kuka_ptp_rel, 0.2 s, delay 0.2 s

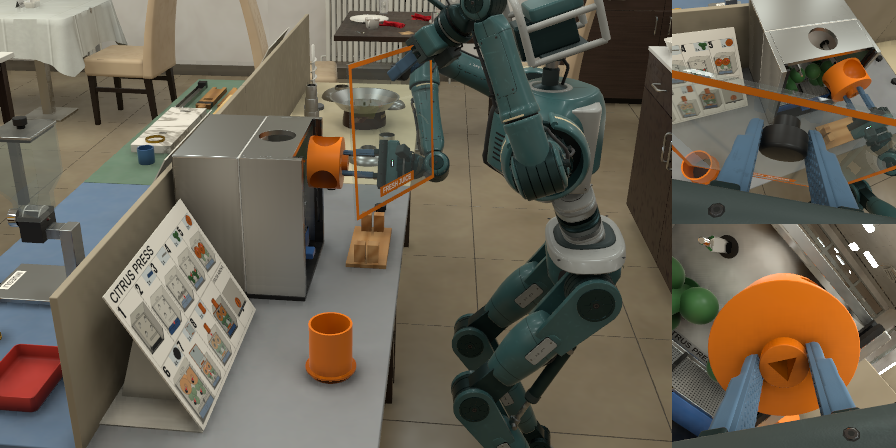R joints 120 -14 -128 112 -149 100 81, 484 57 1018, 100 1 0, 0 -50 86, 37. L joints 150 75 -82 91 -65 105 3, 343 388 1324, 65 -36 -67, -48 -88 -1, 35. Torso joints 330. Base. Camera 257 1854 1685, 13 -90 -41, -99 -14 -1

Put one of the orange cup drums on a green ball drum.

R: PTP_REL {A1 -0.12, A2 0.18, A3 -0.37, A4 -0.83, A5 -0.36, A6 -0.90, A7 -0.25}
R: GRIP(0.0)
L: GRIP(0.0)
